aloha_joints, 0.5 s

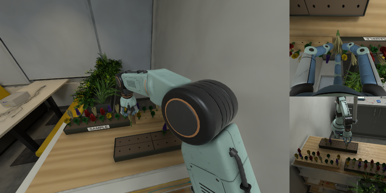R joints -22 22 76 -8 65 -34, 542 197 233, 17 -1 -99, 51 86 8, 27, tips 0 -22 147, 18 10 147, -19 11 147. Torso joints 270. Base. Camera 61 193 660, 83 -16 -54, -19 -98 0
[-0.390, 0.392, 1.325, -0.142, 1.141, -0.602, 0.19, 0.000, -0.022, 0.147, 0.018, 0.010, 0.147, -0.019, 0.011, 0.147, 0.270, 0.000, 0.000, 0.000]

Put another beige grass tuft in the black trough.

[-0.585, 0.338, 1.440, -0.196, 1.116, -0.384, 0.08, 0.000, -0.016, 0.144, 0.011, 0.004, 0.143, -0.011, 0.006, 0.143, 0.270, 0.000, 0.000, 0.000]
